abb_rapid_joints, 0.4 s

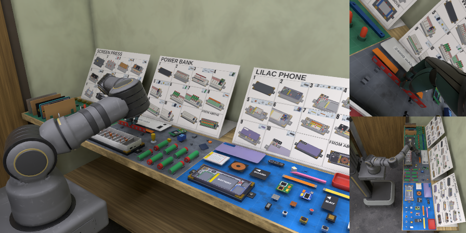R joints 26 72 83 95 -109 69 76, 558 201 42, 0 0 -100, 100 -1 0, 0, tips 13 33 105, 18 42 105, 3 43 105. Torso joints 489. Base. Camera -188 -601 494, 74 57 -37, 61 -80 -2
MoveAbsJ [26.3,72.0,82.6,95.1,-108.6,69.4,76.3], vmax, fine, tool0;
g_MoveTo 0.0;
Set_thumb [12.9,33.3,104.7];
Set_index [18.5,42.4,105.4];
Set_middle [2.8,42.5,105.4];
Set_torso [488.5];
Set_base [0.0,0.0,0.0];

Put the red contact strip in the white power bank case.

MoveAbsJ [33.2,66.4,87.2,113.0,-113.1,73.1,87.7], vmax, fine, tool0;
Set_thumb [13.0,40.0,102.7];
Set_index [17.8,38.0,103.7];
Set_middle [3.2,39.4,103.9];
Set_base [0.2,-0.1,0.0];
